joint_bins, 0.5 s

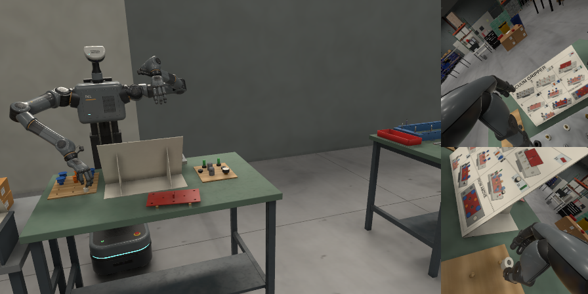R joints 66 60 -94 101 46 -27 47, 610 -124 54, 1 1 -100, 82 57 1, 38, tips 17 19 124, 26 74 124, 6 74 124, -13 40 66. L joints 18 91 16 133 86 -88 48, 476 299 426, 0 0 -100, -100 0 0, 96, tips 17 13 122, 29 -106 123, 6 -107 125, -18 -107 121. Torso joints 706. Base. Camera 2308 21 692, -90 32 -29, 34 94 -4

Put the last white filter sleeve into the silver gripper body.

118 120 129 116 119 133 129 101 128 128 128 128 128 128 128 128 128 128 128 128 128 128 128 128 128 128 128 255 128 128 128 128 128 128 128 128 128 128 128 128 128 128 128 128
